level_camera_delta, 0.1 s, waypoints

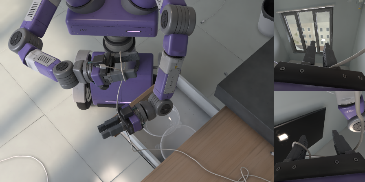R -35 917 612, 96 -29 -3, 10 22 97, 66. L -145 1149 496, -88 0 -47, 45 -27 -85, 22. Camera 1410, -2 87 49, 100 3 0

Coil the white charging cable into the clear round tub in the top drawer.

R500516499569479497501 L500500500
